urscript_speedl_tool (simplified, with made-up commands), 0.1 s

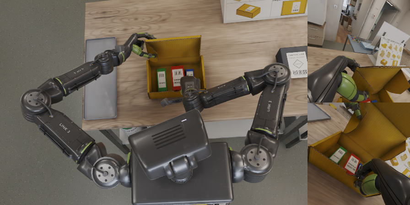R 9 1255 475, -1 100 8, -5 -8 100, 0, tips 15 40 124, 25 52 124, 7 52 124, -10 43 56, -22 42 51. L -119 1138 628, 86 51 3, 3 0 -100, 55, tips 15 -6 125, 24 -76 125, 6 -75 126, -10 -40 66, -22 -39 60. Base. Camera 2179, -9 94 32, 100 10 0

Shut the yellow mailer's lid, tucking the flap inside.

right: speedl(in_tool([0.000, 0.000, 0.000, 0.00, 0.00, 0.00]), a=5)
right: rq_move(255)
right: set_thumb([0.000, 0.000, 0.000])
right: set_index([0.000, 0.000, 0.000])
right: set_middle([0.000, 0.000, 0.000])
right: set_ring([0.000, 0.000, 0.000])
right: set_little([0.000, 0.000, 0.000])
left: speedl(in_tool([0.000, 0.000, 0.000, 0.00, 0.00, 0.00]), a=5)
left: rq_move(121)
left: set_thumb([0.000, 0.000, 0.000])
left: set_index([0.000, 0.016, 0.000])
left: set_middle([-0.004, 0.018, 0.000])
left: set_ring([0.000, 0.000, 0.000])
left: set_little([0.000, 0.000, 0.000])
set_base([0.000, 0.000, 0.00])
